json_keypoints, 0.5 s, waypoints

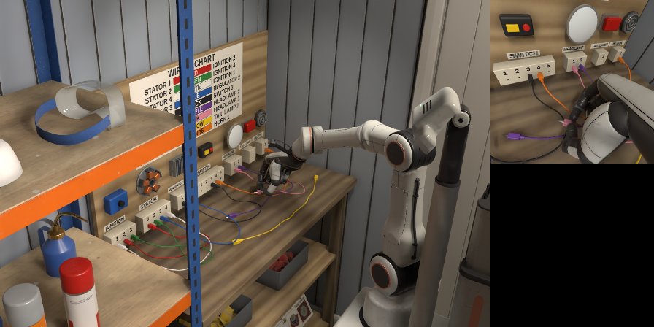R 601 -158 54, 23 36 -90, 73 -68 -9, 0, tips 24 54 154, 27 81 157, 9 64 89, -15 61 79, -32 59 72. Base. Camera -291 1284 1011, 50 -74 -45, -83 -56 1
{"arm": {"points": [573.4, -202.1, 162.0, 593.2, -151.6, 54.5, 607.8, -165.1, 52.7], "thumb": [24.1, 53.6, 154.2], "index": [26.9, 80.7, 156.8], "middle": [9.4, 63.9, 89.0], "ring": [-14.6, 60.8, 79.5], "little": [-31.5, 59.3, 72.4]}, "base": [0.0, 0.0, 0.000]}

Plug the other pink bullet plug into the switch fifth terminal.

{"arm": {"points": [633.6, -196.7, 173.5, 675.1, -151.0, 70.1, 679.6, -169.9, 65.5], "thumb": [27.5, 72.6, 143.8], "index": [29.8, 61.7, 145.1], "middle": [9.4, 63.1, 89.4], "ring": [-14.5, 60.9, 79.4], "little": [-31.0, 59.3, 72.3]}, "base": [-0.1, 0.0, 0.000]}
